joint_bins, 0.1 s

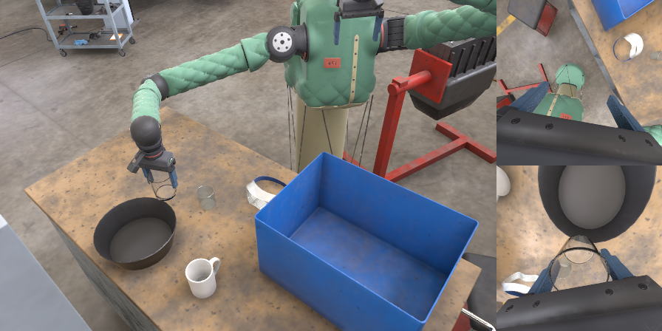R joints 34 78 -19 98 -98 106 -147, 656 -708 193, 0 1 -100, -36 -93 -1, 79. L joints 117 23 -70 118 -53 103 -76, 441 -60 521, 0 0 -100, 0 -100 0, 110. Torso joints 706. Camera 1543 -425 1035, -74 0 -67, 6 100 -7

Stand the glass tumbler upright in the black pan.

137 122 125 115 120 130 122 164 128 128 128 128 128 128 128 255 128
